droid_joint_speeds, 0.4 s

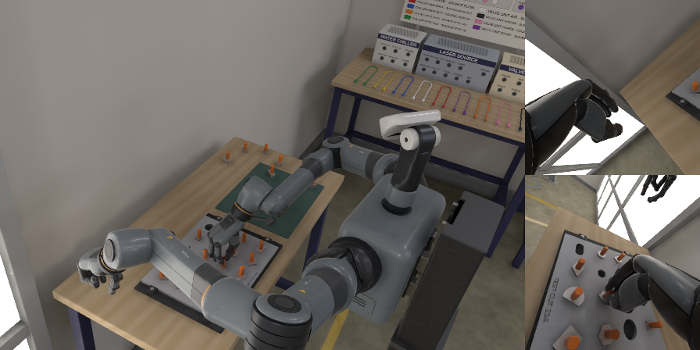R joints 65 40 -74 120 56 -54 28, 443 112 50, -2 1 -100, 36 93 0, 4, tips 17 35 124, 24 56 125, 6 55 124, -14 43 56. L joints 50 119 -57 120 94 -41 26, 522 456 187, 0 0 -100, -100 0 0, 23, tips 17 -27 124, 25 -66 125, 6 -66 124, -13 -40 66. Torso joints 636. Base. Camera -109 901 1043, 41 -71 -58, -82 -56 10

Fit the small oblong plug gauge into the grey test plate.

[-0.01, 0.00, -0.01, 0.00, -0.01, 0.01, 0.00, 1.00, 0.001, -0.008, 0.003, 0.002, 0.005, 0.004, 0.000, 0.004, 0.004, 0.000, 0.000, 0.000, 0.00, 0.00, 0.00, 0.00, 0.00, 0.00, 0.00, 0.77, 0.000, 0.000, 0.000, 0.000, 0.000, 0.000, 0.000, 0.000, 0.000, 0.000, 0.000, 0.000, 0.000, 0.000, 0.000, 0.000]
